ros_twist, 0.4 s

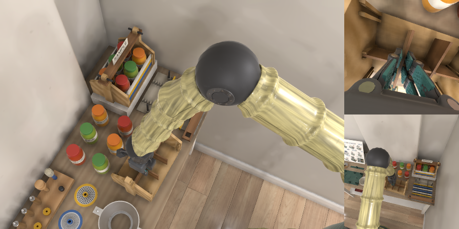R 708 -103 838, 0 0 -100, -2 -100 0, 11. Camera 497 171 2003, 17 -40 -90, -89 -46 4

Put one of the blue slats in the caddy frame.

twist: {linear: {x: -0.001, y: -0.001, z: 0.022}, angular: {x: 0.00, y: 0.00, z: 0.00}}
gripper: {position: 0.011}
